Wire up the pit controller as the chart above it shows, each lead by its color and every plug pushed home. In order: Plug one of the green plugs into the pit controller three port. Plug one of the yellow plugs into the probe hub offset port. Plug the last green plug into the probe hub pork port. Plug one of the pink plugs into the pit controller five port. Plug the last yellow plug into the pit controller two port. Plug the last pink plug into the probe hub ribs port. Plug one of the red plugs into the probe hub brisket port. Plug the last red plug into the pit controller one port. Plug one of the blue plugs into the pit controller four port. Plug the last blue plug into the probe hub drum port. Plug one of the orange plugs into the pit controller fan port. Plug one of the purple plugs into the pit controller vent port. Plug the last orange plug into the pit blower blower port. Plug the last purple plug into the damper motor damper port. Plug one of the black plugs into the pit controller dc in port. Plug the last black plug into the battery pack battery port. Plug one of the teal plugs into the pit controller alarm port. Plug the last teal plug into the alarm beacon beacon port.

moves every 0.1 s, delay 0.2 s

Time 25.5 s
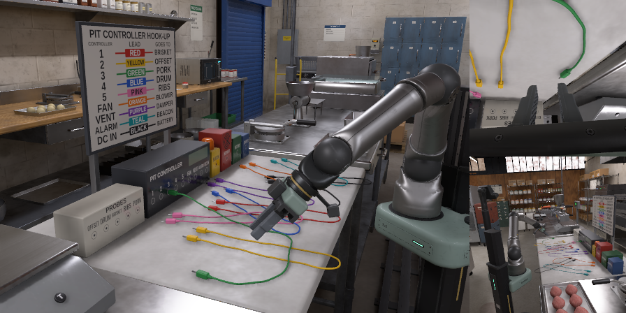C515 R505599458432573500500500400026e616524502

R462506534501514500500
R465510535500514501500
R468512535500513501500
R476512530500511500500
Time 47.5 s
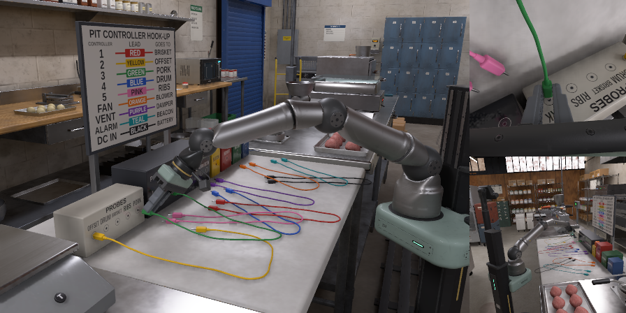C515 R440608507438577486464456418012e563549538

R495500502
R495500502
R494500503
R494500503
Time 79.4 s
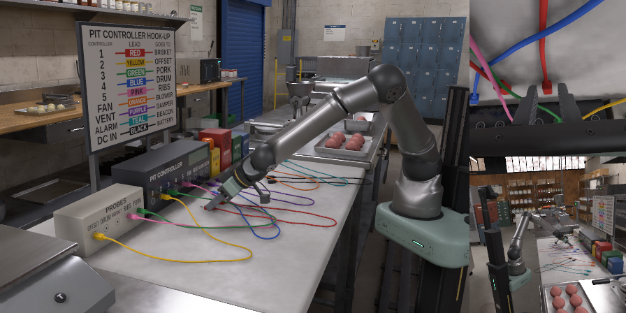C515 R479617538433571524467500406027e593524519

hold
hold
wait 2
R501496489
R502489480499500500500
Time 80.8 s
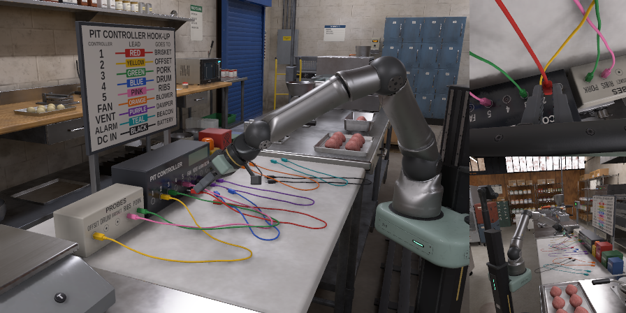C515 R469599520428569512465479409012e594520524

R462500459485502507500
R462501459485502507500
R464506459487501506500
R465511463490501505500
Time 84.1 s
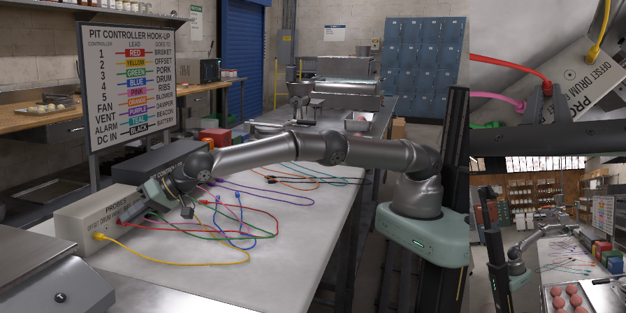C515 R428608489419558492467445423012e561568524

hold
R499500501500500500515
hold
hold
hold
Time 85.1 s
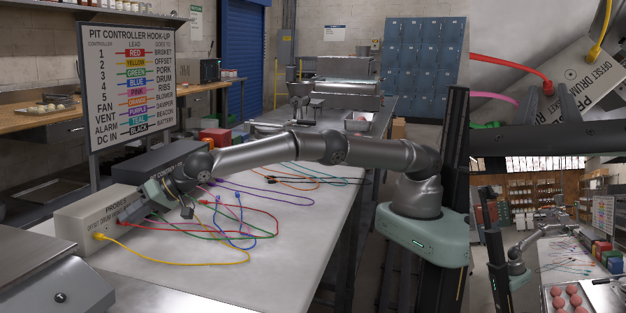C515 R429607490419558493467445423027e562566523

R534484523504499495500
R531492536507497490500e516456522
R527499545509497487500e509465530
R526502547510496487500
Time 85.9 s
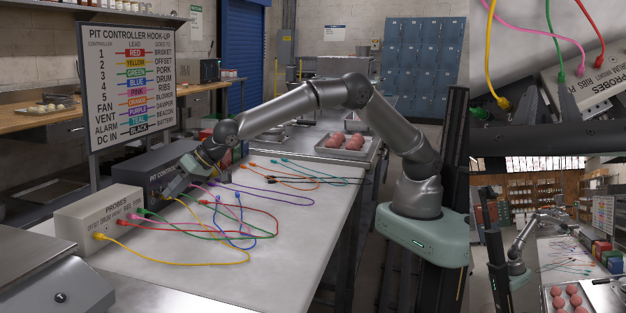C515 R454600515434575499463467413027e577530534

R527509546510497487500
R527512545509496487500
R523512538508497489500
R518510528506498492500
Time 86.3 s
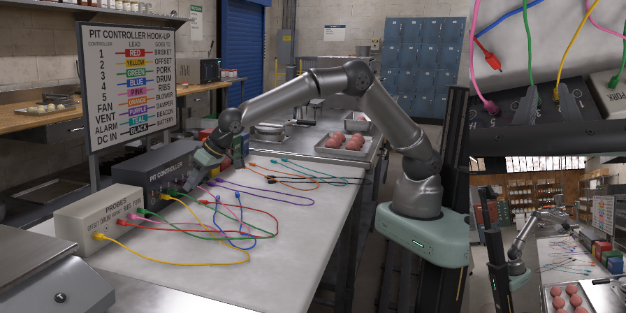C515 R466602536449586508464488408027e580523544

R511507516503499495500
hold
hold
hold
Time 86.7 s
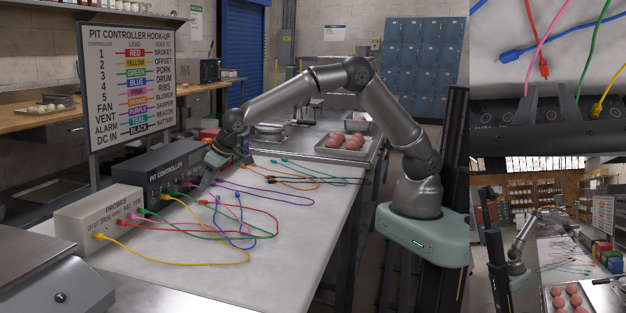C515 R474607548460590514467500406027e581520548

R500500500
R500503500500500500491
R499513501500498500500
R498522502500496500500
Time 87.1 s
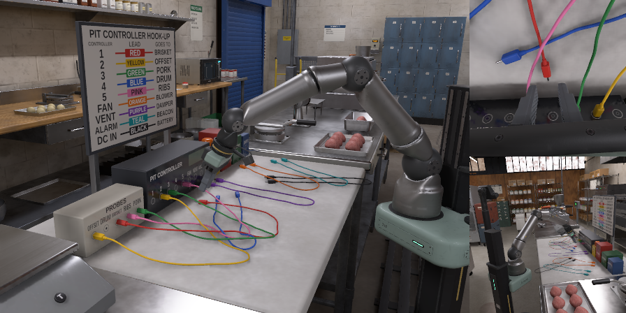C515 R474607549460591514467500406027e581520548

R498523502500496500500
R499518501500497500500
R499512500
R499508501500499500500
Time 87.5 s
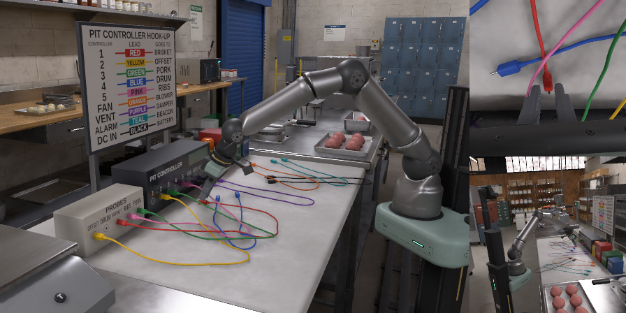C515 R473615549460591512471500404018e579523549

hold
hold
R501500500500500500482
R500500500
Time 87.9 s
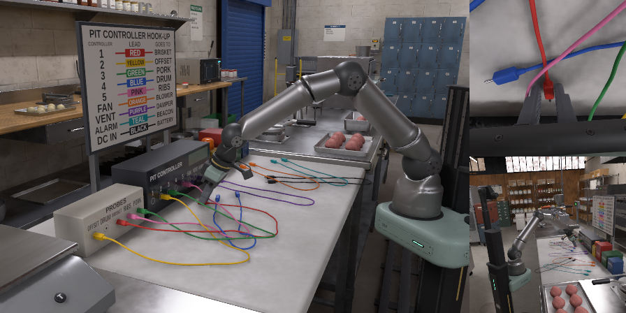C515 R473618550459591512473500404018e577524549

R500500500
hold
hold
hold
R500488500
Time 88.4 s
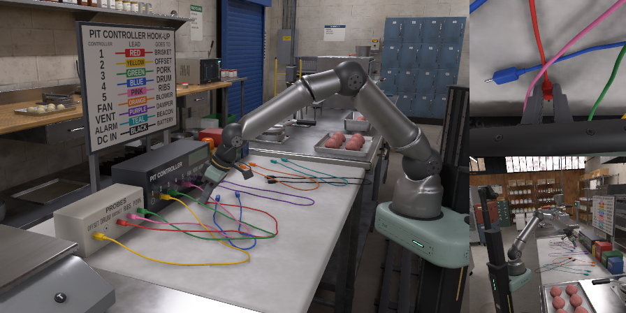C515 R473618550459591512473500404012e577524549

R500475500499501501500
R499464499
R497460496498501501500
R489470483495503503500
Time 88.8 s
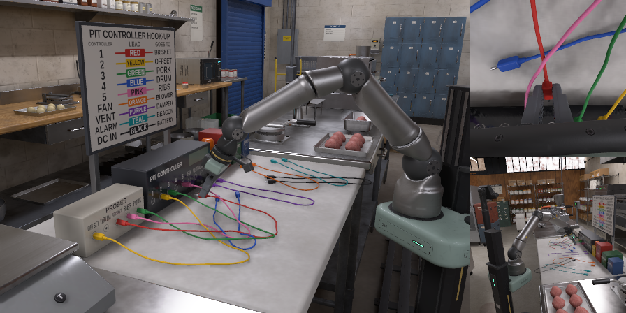C515 R473611549459590511472499404012e579522550

R479484469493506504500
R473497461492507505500
R472502460492506506500
R472509463493504505500
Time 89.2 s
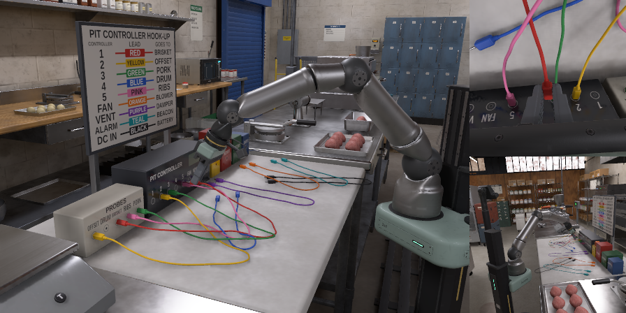C515 R466600540455589507466490406012e580522548

R473516467495503503500
R477517477497502502500
R481515487
R483510496
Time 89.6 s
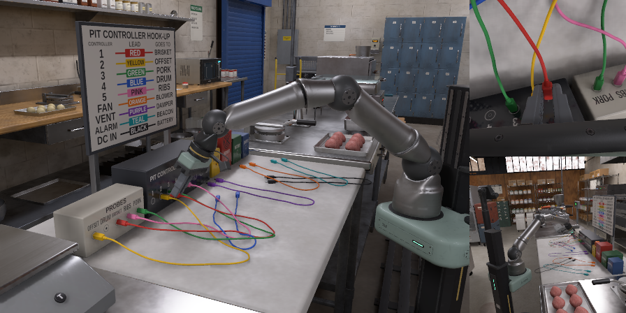C515 R454605524451587502461480410012e571533542

R485507502
R492503503
hold
R500499500
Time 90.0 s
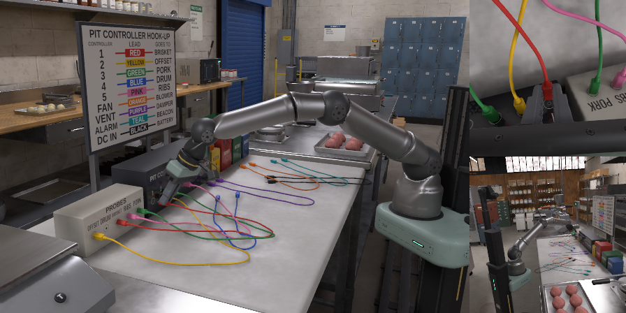C515 R447609523450587502461479410012e565544540

hold
hold
R498500501
R496500501501499500500
R495500502
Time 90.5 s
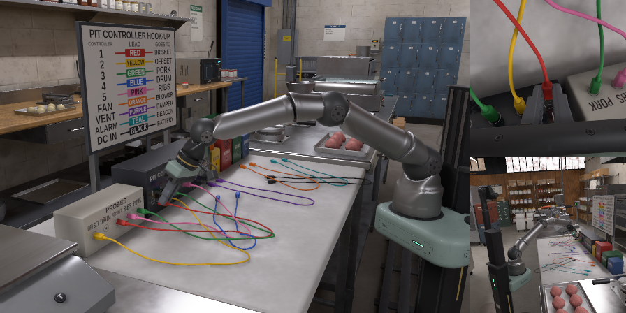C515 R447609523450587502461479410012e564544541

R495500502
R496500502
R495500501
R494500502
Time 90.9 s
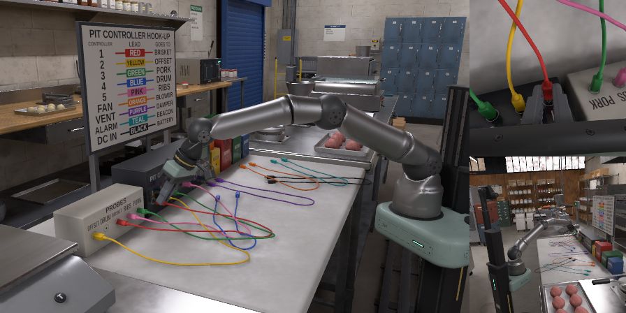C515 R446609524450587502462480410012e563547541

R494500503
R494500503
R493500504
R492500505
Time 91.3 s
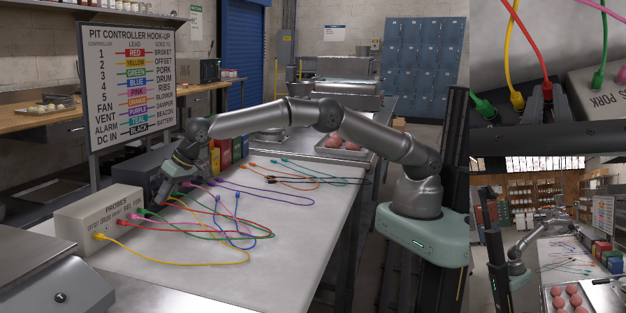C515 R444609525451587502462480410012e561549542

R491500505
R493500505
hold
R497500502
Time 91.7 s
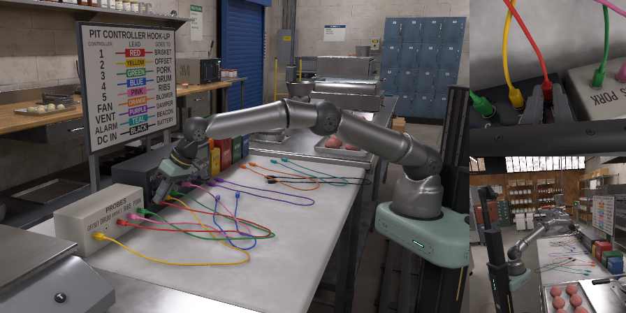C515 R443609525451587501462480410012e560552542

R498500500
R499500499
hold
hold
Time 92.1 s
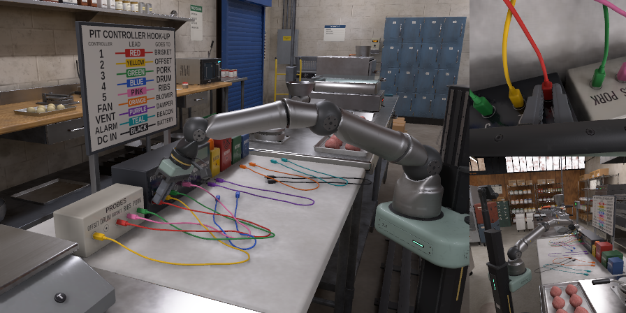C515 R443609525451587501462480410012e560551542

R499500500500500501515
hold
R500500500
hold
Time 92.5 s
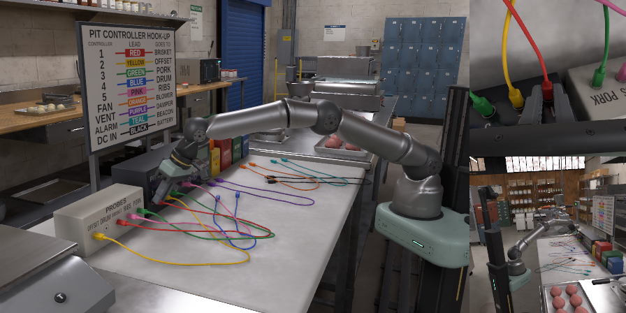C515 R443609525450587502462480410027e561551542

R502497500
R507489500
R512482502500502499500
R517482506500507499500
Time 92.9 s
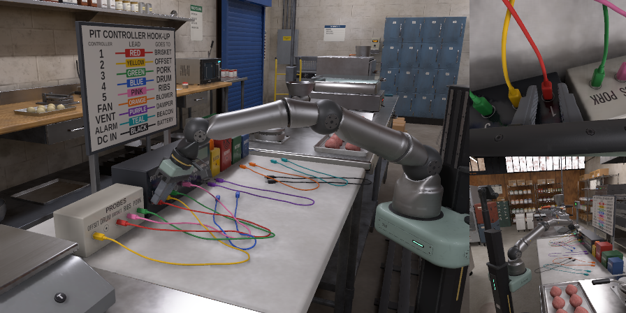C515 R443608525450586502462480410027e561550542

R519487511500513498500
R519493514501516497500
R517499517501517497500
R516501516501517497500
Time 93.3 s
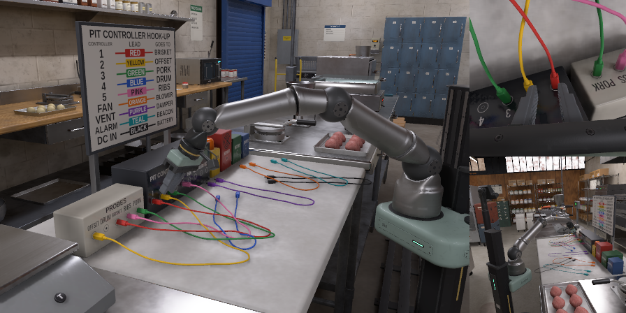C515 R450601528451587507452480414027e567540540

R517500516501517497500
R517501516501517496500
R517501516501518496500
R517501515501518497500
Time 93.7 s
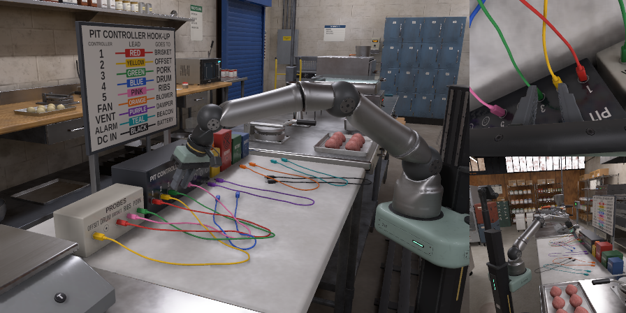C515 R458601535459589520431484430027e570537537

R518502515502517497500
R518502516501517497500
R517503516501517497500
R518504515501517497500
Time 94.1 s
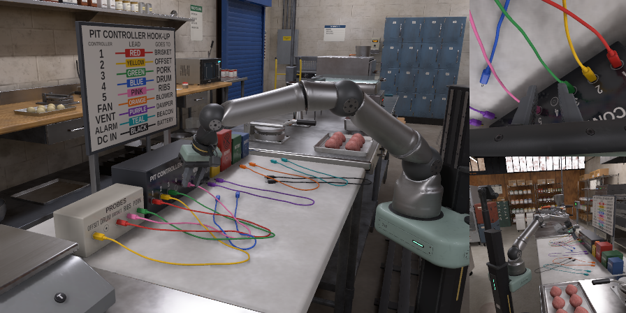C515 R466601542470590531414489451027e572536535

R519505514501517497500
R519505515501517496500
R518506515501517496500
R518507514501517497500
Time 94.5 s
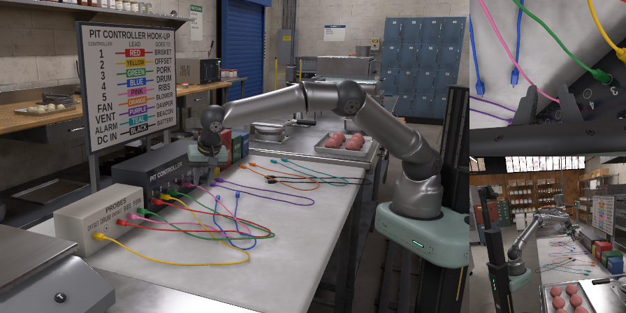C515 R474603549483591538403493475027e572536533

R517507513501516497500
R514506510501512498500
R509504507501508498500
R505501503500504499500
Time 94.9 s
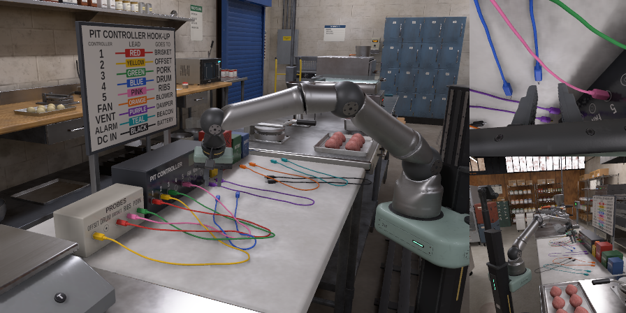C515 R482606555498591541400498500027e572537533

hold
hold
hold
R500511501500500500491
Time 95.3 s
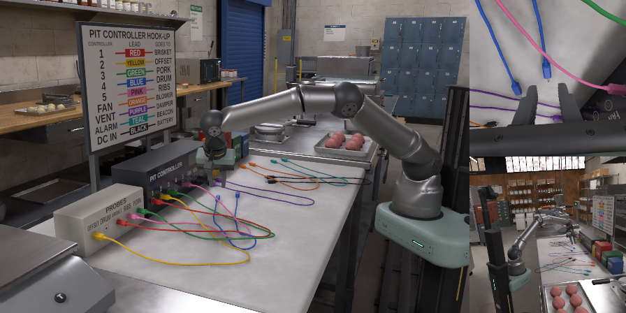C515 R484607557503591542400499508027e571537534

R500522502500499499500
R500524503
R500519503
R500513502
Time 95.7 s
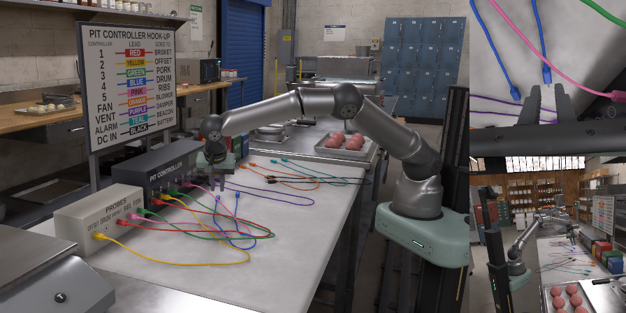C515 R484612557503591542400500508018e571539533

R499508501
R500503500
hold
R500500500
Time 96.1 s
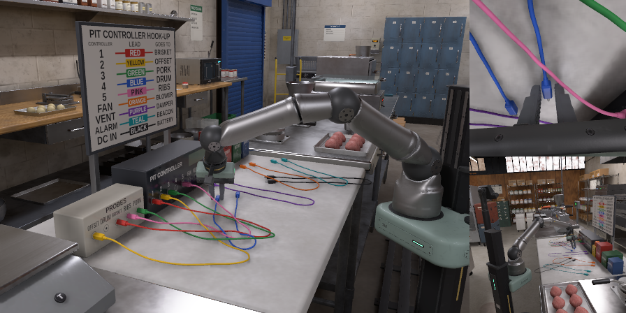C515 R484618558503591542400500507018e569541533

R500500500500499500482
hold
hold
hold
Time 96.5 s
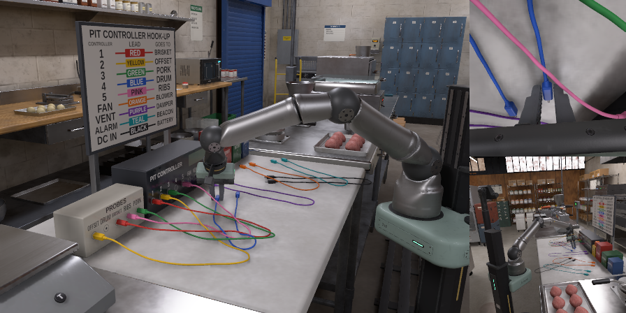C515 R484619558503591542400500507012e569541533

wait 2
R500495507500496500500
R500490515501491500500
R501485520500487500500e510480513
R500483521500484500500e512477515
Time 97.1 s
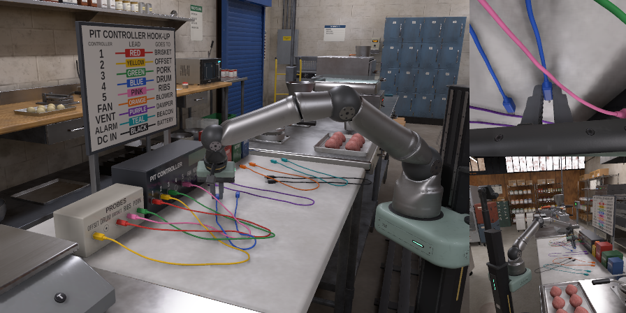C515 R484617560501591542400500502012e570539533

R498483518500483500500
R494484511501483500500
R492485506501483500500
R491486502500483500500
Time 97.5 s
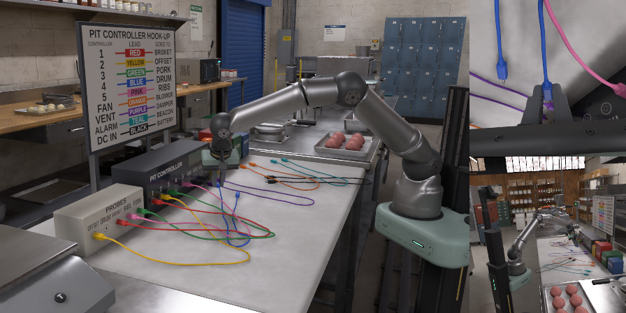C515 R483610568491591541403500477012e575530539

R489486499500483501500
R488488496500483500500
R488489493500483500500
R487491490500483500500
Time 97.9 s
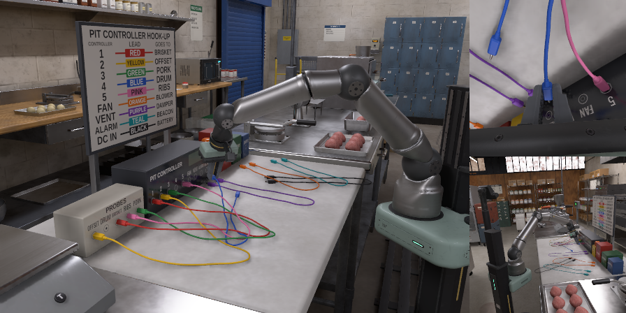C515 R479604569480590538412500453012e578526542

R488493487500483500500
R488496484500483501500
R487499479500483501500
R487502476500483500500
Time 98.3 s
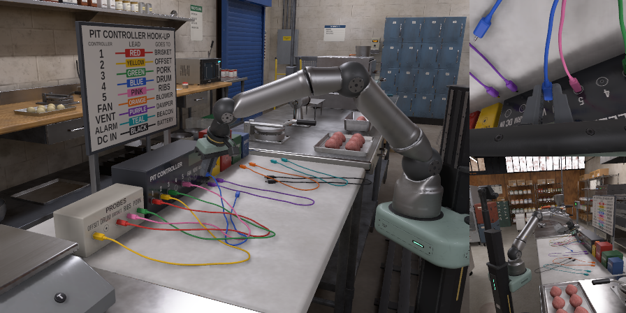C515 R473600564471590531428500431012e578524545

R487505477500483500500
R487508479500483500500
R486515486500486500500
R485521494500490500500
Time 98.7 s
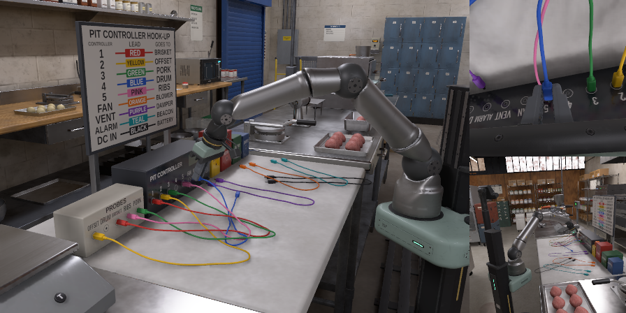C515 R468601554463590523448500415012e577525546

R485517501499494500500
R486509503
R492503504
R497501501
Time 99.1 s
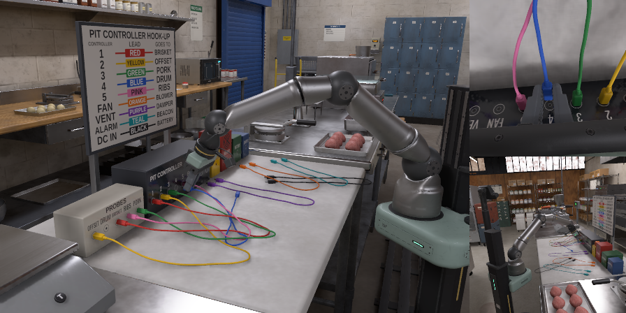C515 R461608552461590517460500408012e572531548

hold
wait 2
R499500500
R497500501501499500500
R496500502
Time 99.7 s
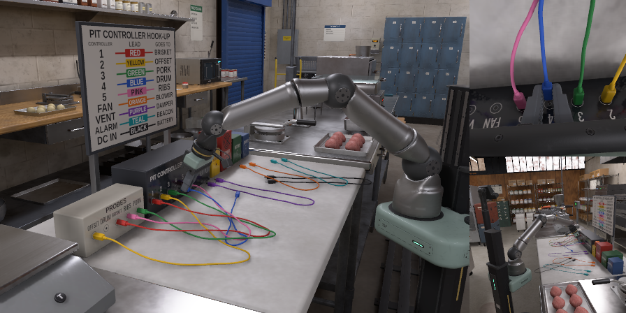C515 R460609552460590517460500408012e570533549

R496500502
R495500502
R495500502
R495500502
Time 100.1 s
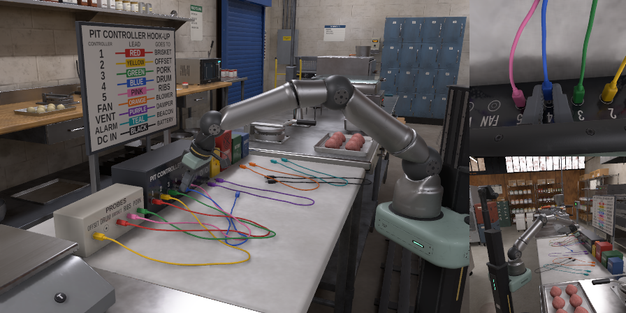C515 R458609553460590518461501408012e569534549

R494500502
R494500502
R493500502
R492500503
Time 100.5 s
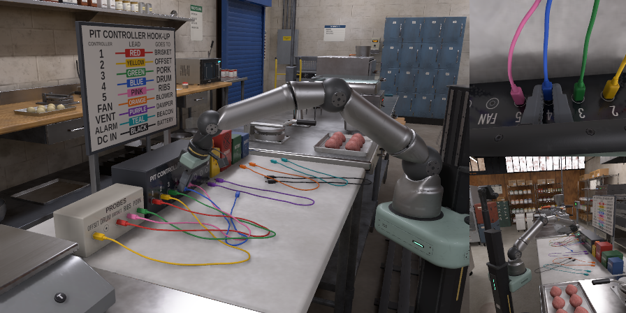C515 R457609554461590518461501408012e567536550

R491500503
hold
hold
R497500501
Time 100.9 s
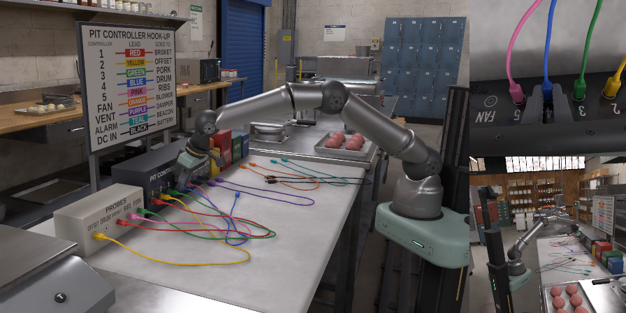C515 R455609554462591518461501408012e566538550

R499500500
R501500499
hold
hold
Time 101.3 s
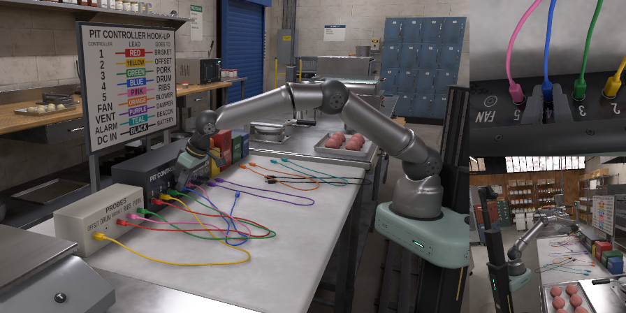C515 R455609554461590518461501408012e566537550

R501500500499500500515
hold
R500500500500500500500
R500500499
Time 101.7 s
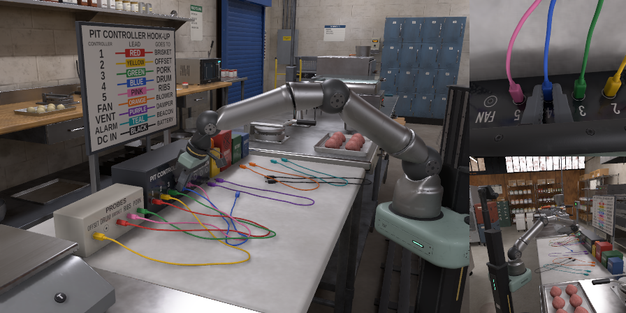C515 R455609554460590517461500408023e567536550

R501499499
R504491498
R507483497
R513482499501505501500
